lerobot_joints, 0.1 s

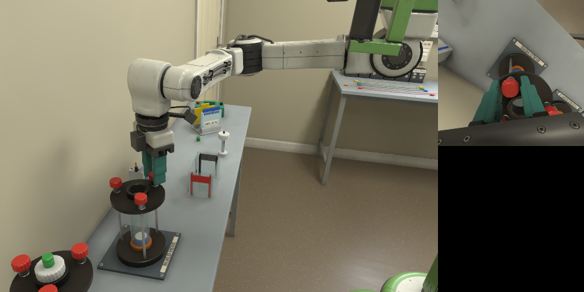R joints 2 82 -88 87 82 -92 31, 832 342 203, 1 0 -100, -81 59 -1, 32. Torso joints 548. Base. Camera 546 929 619, 20 -86 -46, -97 -25 5
{"j1.pos": 2.2, "j2.pos": 82.5, "j3.pos": -87.9, "j4.pos": 87.3, "j5.pos": 82.0, "j6.pos": -91.8, "j7.pos": 31.0, "grip.pos": 34, "t1.pos": 548.4, "forward.pos": 0.0, "left.pos": 0.0, "turn_left.pos": 0.0}

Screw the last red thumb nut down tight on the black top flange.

{"j1.pos": 2.5, "j2.pos": 83.3, "j3.pos": -88.9, "j4.pos": 87.6, "j5.pos": 82.9, "j6.pos": -90.6, "j7.pos": 2.8, "grip.pos": 34, "t1.pos": 549.0, "forward.pos": 0.0, "left.pos": 0.0, "turn_left.pos": 0.0}
